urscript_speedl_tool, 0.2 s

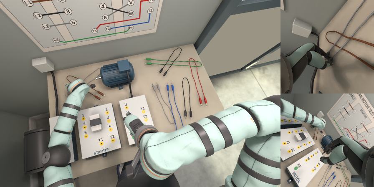R 0 483 48, 1 100 0, -54 0 84, 19, tips 13 24 104, 18 55 105, 3 55 105. L -342 768 260, -18 96 -21, 77 0 -64, 0, tips 12 -32 104, 13 -50 106, 6 -37 55. Base. Camera 781, 6 94 33, 100 -6 0

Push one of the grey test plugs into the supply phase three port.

speedl(in_tool([0.000, 0.000, 0.000, 0.00, 0.00, 0.00]), a=5) # right
rq_move(193) # right
set_thumb([0.000, 0.000, 0.000]) # right
set_index([0.000, 0.000, 0.000]) # right
set_middle([0.000, 0.000, 0.000]) # right
speedl(in_tool([-0.007, -0.001, -0.030, 0.00, 0.00, 0.00]), a=5) # left
rq_move(253) # left
set_thumb([0.000, 0.000, 0.000]) # left
set_index([0.000, 0.000, 0.000]) # left
set_middle([0.000, 0.000, -0.007]) # left
set_base([0.000, 0.000, 0.00])
